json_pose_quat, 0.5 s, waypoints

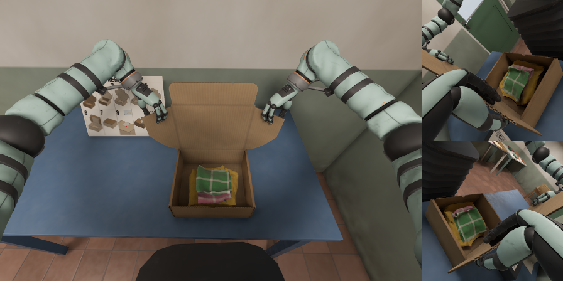R 496 -219 307, -5 0 -100, -29 96 2, 22, tips 11 17 105, 18 49 106, 4 54 107. L 514 170 306, -5 0 -100, 36 93 -2, 24, tips 10 -16 105, 18 -50 105, 4 -56 106. Base. Head -2 49. Camera 84 -2 702, 64 -2 -77, -3 -100 0
{"right": {"position": [0.496, -0.219, 0.307], "rotation": [0.027, 0.148, -0.989, -0.004], "gripper": 0.022, "thumb": [0.011, 0.017, 0.105], "index": [0.018, 0.049, 0.106], "middle": [0.004, 0.054, 0.107]}, "left": {"position": [0.514, 0.170, 0.306], "rotation": [0.025, -0.185, -0.982, 0.003], "gripper": 0.024, "thumb": [0.010, -0.016, 0.105], "index": [0.018, -0.050, 0.105], "middle": [0.004, -0.056, 0.106]}, "base": [0.000, 0.000, 0.000], "head": [-0.029, 0.851]}

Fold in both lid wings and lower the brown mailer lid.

{"right": {"position": [0.484, -0.211, 0.308], "rotation": [0.026, 0.123, -0.992, -0.004], "gripper": 0.000, "thumb": [0.012, 0.029, 0.104], "index": [0.018, 0.042, 0.106], "middle": [0.004, 0.042, 0.105]}, "left": {"position": [0.502, 0.162, 0.307], "rotation": [0.025, -0.161, -0.987, 0.002], "gripper": 0.001, "thumb": [0.013, -0.028, 0.104], "index": [0.018, -0.042, 0.106], "middle": [0.004, -0.045, 0.105]}, "head": [-0.028, 0.849]}
